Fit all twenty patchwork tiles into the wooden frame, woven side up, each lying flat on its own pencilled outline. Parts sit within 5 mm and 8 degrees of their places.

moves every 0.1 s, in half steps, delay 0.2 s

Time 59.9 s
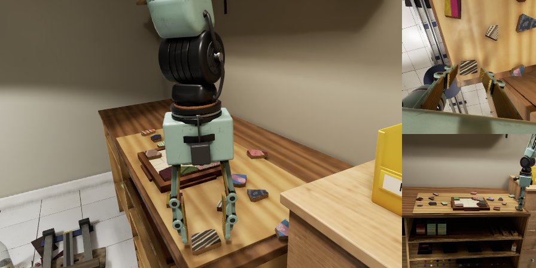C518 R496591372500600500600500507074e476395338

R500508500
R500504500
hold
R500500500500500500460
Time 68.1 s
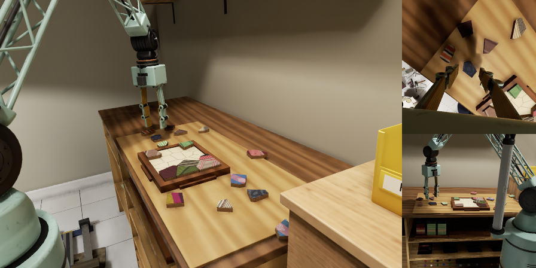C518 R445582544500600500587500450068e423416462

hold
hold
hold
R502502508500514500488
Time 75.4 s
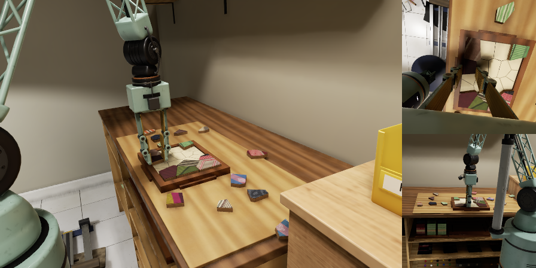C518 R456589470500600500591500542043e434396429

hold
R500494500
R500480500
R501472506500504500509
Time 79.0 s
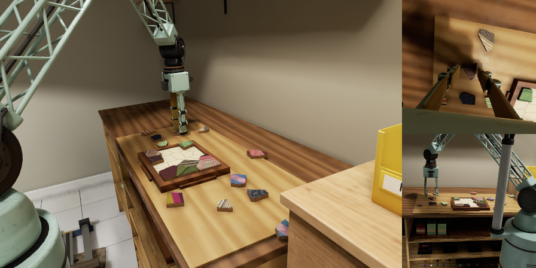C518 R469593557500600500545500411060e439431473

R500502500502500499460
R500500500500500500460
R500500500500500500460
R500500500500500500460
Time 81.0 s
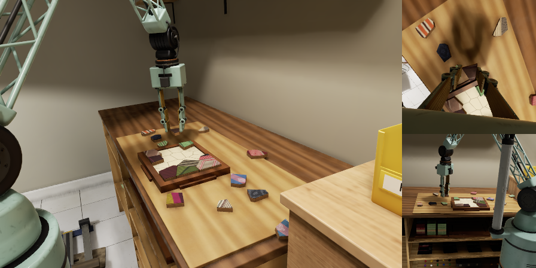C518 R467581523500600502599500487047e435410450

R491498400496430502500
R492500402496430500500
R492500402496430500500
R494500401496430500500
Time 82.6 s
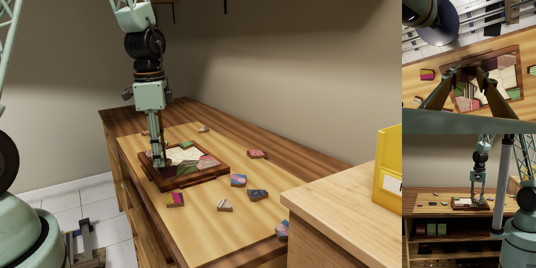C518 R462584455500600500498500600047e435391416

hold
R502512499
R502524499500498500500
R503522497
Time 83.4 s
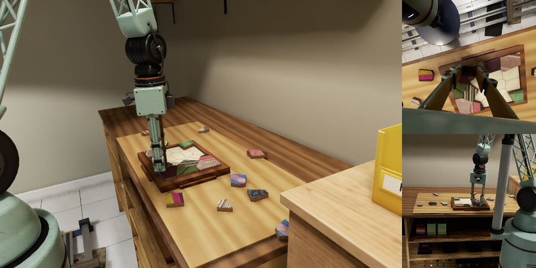C518 R462588454500600500497500600047e438393419

hold
R500500500500500500510
R500500500500500500508
hold
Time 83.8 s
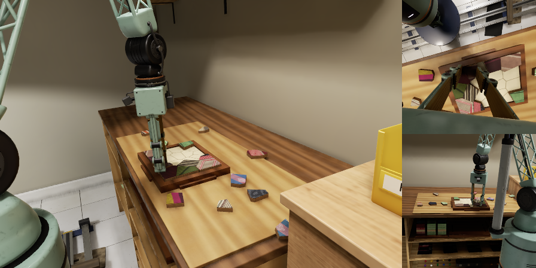C518 R462588454500600500497500600047e438393419

hold
R500498500
R500486500
R502476499
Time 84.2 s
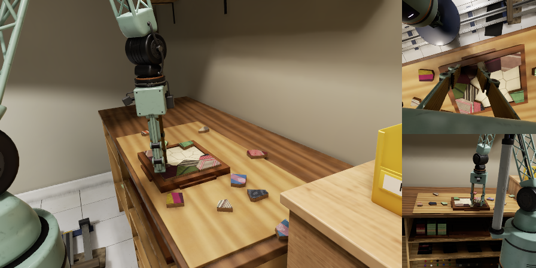C518 R462588454500600500497500600055e438393419

R510478493500502500500
R523490487
R544496475500504500500
R563498464500506500500
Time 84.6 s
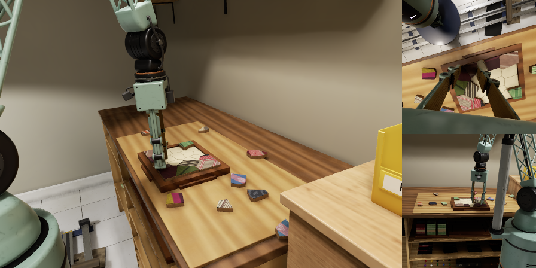C518 R464584453500600500498500600055e436391415

R580500454500508500500
R591500449497508499500
R596500445497506499500
R596502445496506497500
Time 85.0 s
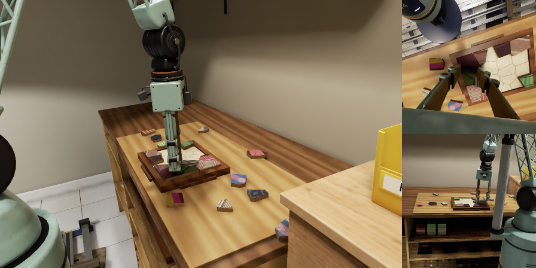C518 R477583445499600501502499600055e443391410

R597502444497506495500
R594500445497506495500
R595500443496508495500
R595502443496508495500
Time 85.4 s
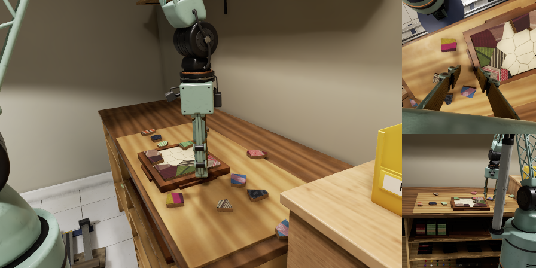C518 R500583432498600502507498600055e458393401

R596504445496506495500
R594508445496506495500
R582514453496506495500
R564520462496506495500
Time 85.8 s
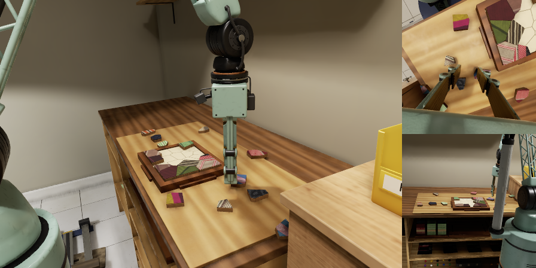C518 R520584421498600502512499599055e469397394

R544522475
R528520485
R513512494
R504504498
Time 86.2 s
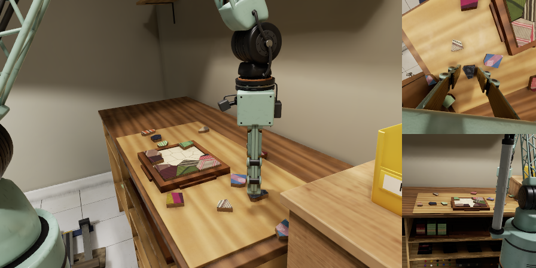C518 R529588415498600501514499599055e476400392

hold
hold
R503510501
R503520501
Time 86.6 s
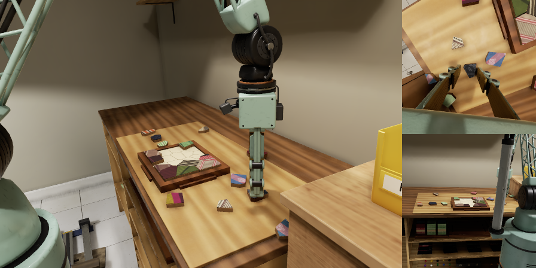C518 R530589415500600500514500599055e477401392

R503524501
R500516500
R500510500
R500504500500500500460
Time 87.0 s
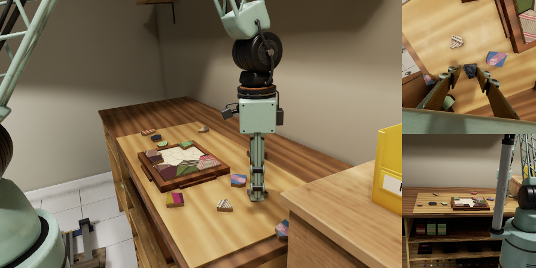C518 R531593415500600500514500599055e480403394

R500502500500500500460
R500500500500500500460
R500500500500500500460
R500500500500500500490
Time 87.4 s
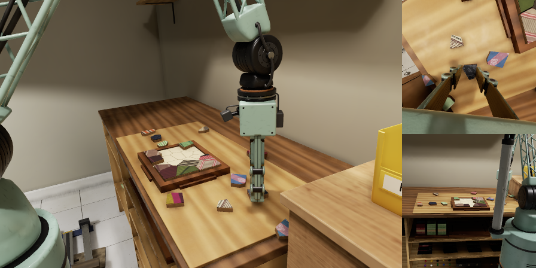C518 R531593415500600500514500599043e481404394

R500500500502500499490
R500498500500500500490
R500484500500500500500
R498470501500502500500
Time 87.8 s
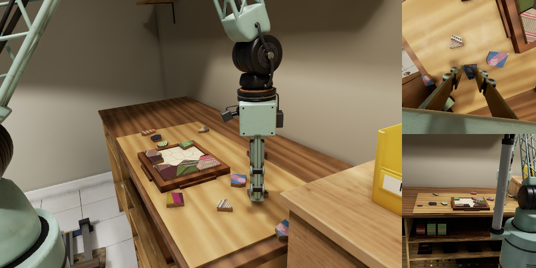C518 R531593415500600500514500599042e481404394

R493458503500514500500
R485460511500528500500
R473466522498546501500
R461474529501562502500
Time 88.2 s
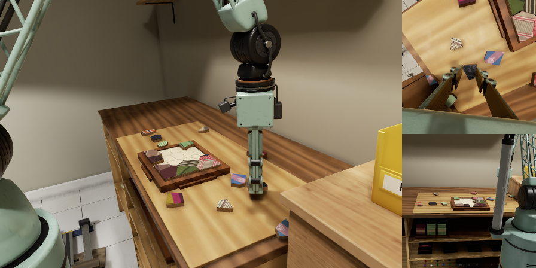C518 R529586416501600500524500597042e474399392

R450484539501570502500
R442490542501570502500
R440496546501568502500
R441498543501568502500
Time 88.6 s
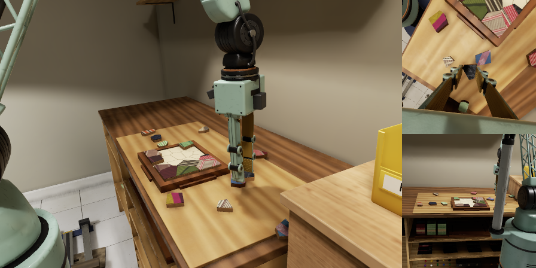C518 R521582422501600500562500578042e467396394

R443500544503568503500
R443500544504566503500
R442500542503566503500
R442500542502568504500
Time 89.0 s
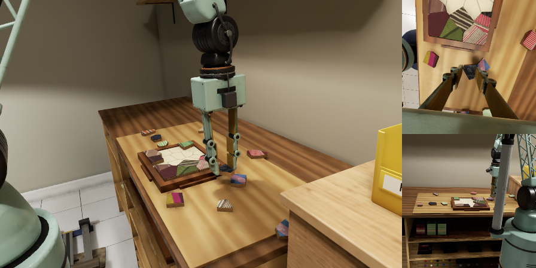C518 R507581432501600499594499534042e458394401

R442500542502568504500
R443500544503568503500
R441500545504568503500
R443500544504566503500
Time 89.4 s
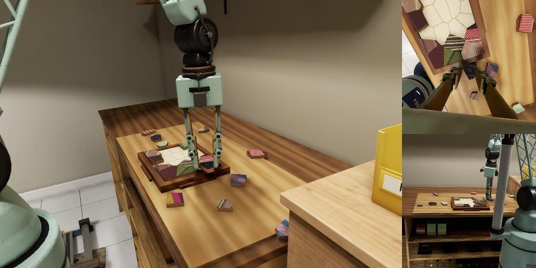C518 R496581440501600499600499490042e453393405

R442500542502566504500
R442500542502568504500
R443502544503568503500
R443502544504566503500
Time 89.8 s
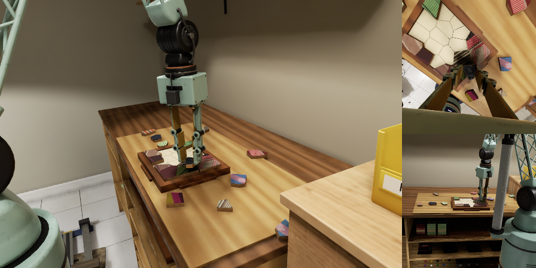C518 R484581449501600499583498444042e446392410

R442502542504566503500
R441500543502568504500
R444502541502566504500
R453506537504558503500
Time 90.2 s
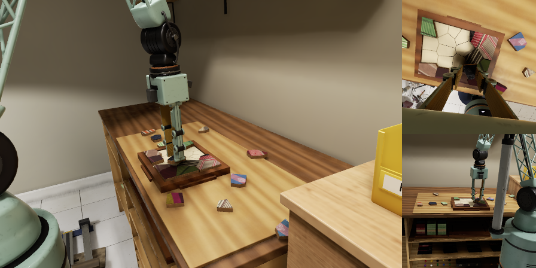C518 R471581459501600499540498409042e438392416

R463512530504548503500
R476514520503532503500
R485512511502518504500
R493506503502508504500
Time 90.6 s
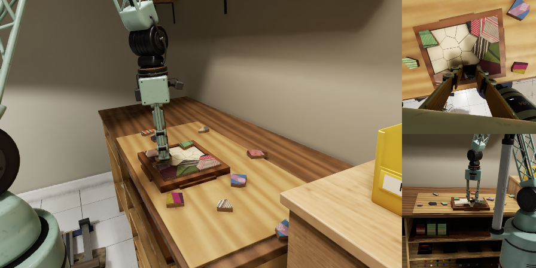C518 R463583466501600499506499400042e434393421

R498502501
hold
hold
R503502501
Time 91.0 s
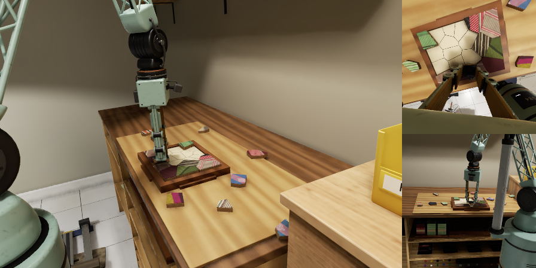C518 R462584466500600500503500400042e435393422

R503508501
R501514502
R500518500
R496514497
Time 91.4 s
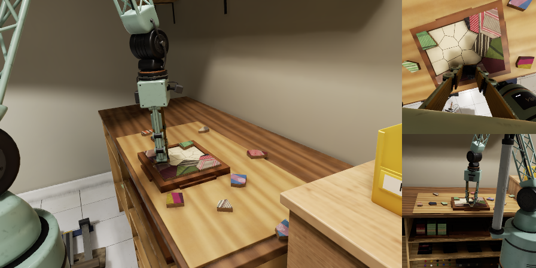C518 R462585466499600500503500400042e436394423

R494508496
R494500496
R497500499
hold
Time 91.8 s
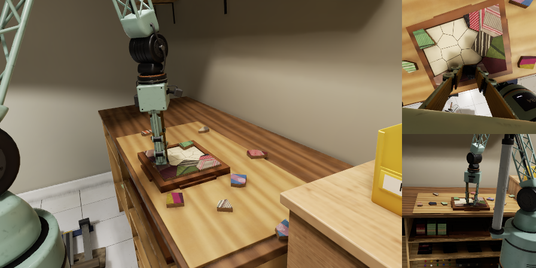C518 R461588466500600500503500400042e437395425

hold
R500500500500500500510
R500500500500500500508
hold
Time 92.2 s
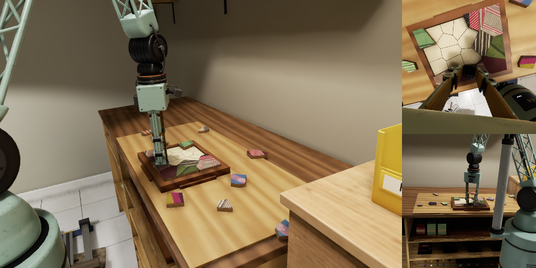C518 R461588466500600500503500400042e436395425

hold
R500498500
R500486500
R502476499500500500519
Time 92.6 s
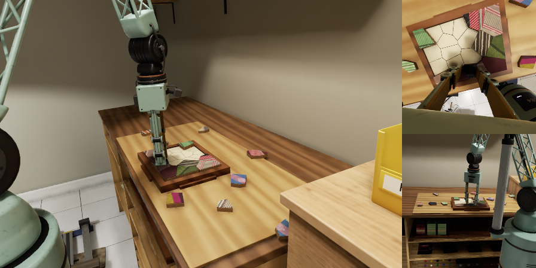C518 R461587466500600500503500400051e436395425

R511478495500502500500
R525490488500506500500
R547496478500510500500
R566498467500514500500
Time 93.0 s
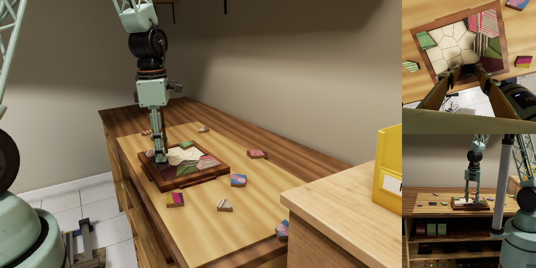C518 R463584465500600500502500400065e435393421

R584500459499514498500
R593500454499514498500
R599500452497514499500
R600502449497516497500
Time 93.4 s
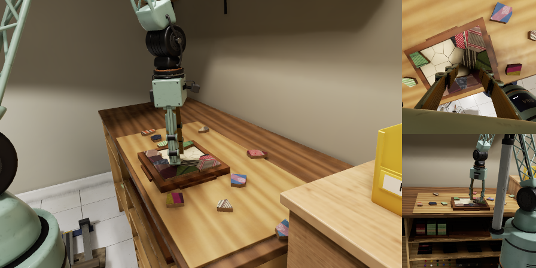C518 R480583457499600501491501400070e445394415

R600502449497516495500
R598502450497514495500
R599504452496514495500
R599508452496514495500
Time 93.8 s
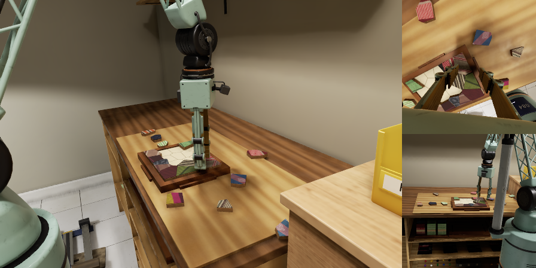C518 R498583448498600501481501402070e455395410

R584514457497512497500
R568520466497510495500
R547522478497508495500
R526520486
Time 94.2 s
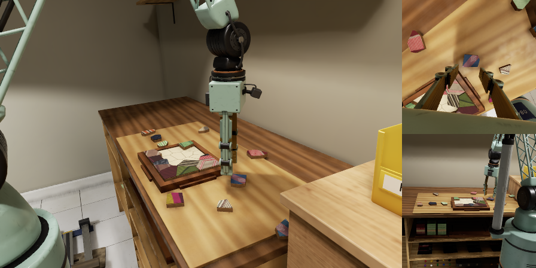C518 R519586438498600501472501404070e469400404

R513514494
R502506499498502496500
R498500501
hold
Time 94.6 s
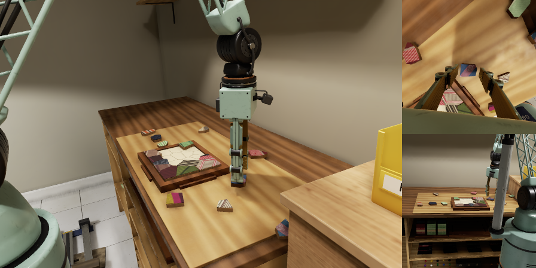C518 R522589436499600501469500405070e472402405

R500502500
R500512500
R500522500
R502524499
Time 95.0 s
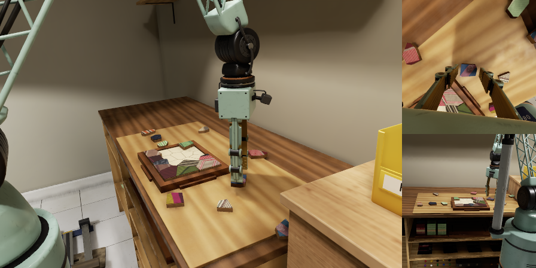C518 R522590436500600500469500405070e473402405

R500518500
R500510500
hold
hold
